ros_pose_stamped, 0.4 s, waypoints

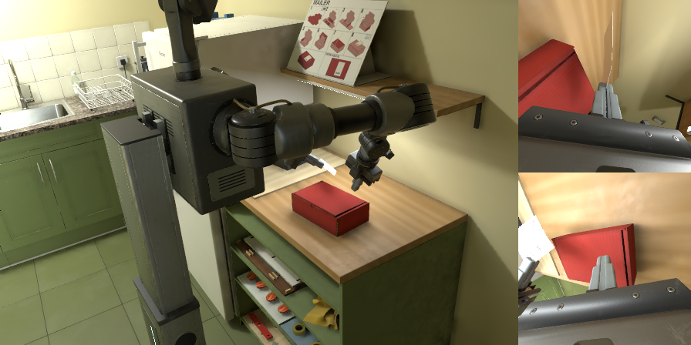R 565 -29 142, 6 43 -90, 9 -90 -42, 0. L 561 150 165, 70 -44 -56, 47 -31 83, 0. Base. Camera -344 -984 843, 45 78 -43, 84 -53 -8
right_pose: {position: {x: 0.5652, y: -0.0285, z: 0.1418}, orientation: {x: -0.975, y: -0.037, z: -0.039, w: 0.217}}
right_gripper: {position: 0.0000}
left_pose: {position: {x: 0.5611, y: 0.1502, z: 0.1645}, orientation: {x: 0.775, y: 0.425, z: 0.229, w: 0.407}}
left_gripper: {position: 0.0001}
base: {forward: 0.0000, left: 0.0000, turn_left: 0.000}

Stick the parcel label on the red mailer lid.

right_pose: {position: {x: 0.5653, y: -0.0288, z: 0.1420}, orientation: {x: -0.975, y: -0.036, z: -0.040, w: 0.217}}
right_gripper: {position: 0.0004}
left_pose: {position: {x: 0.4913, y: 0.0881, z: 0.1622}, orientation: {x: 0.860, y: 0.202, z: 0.108, w: 0.456}}
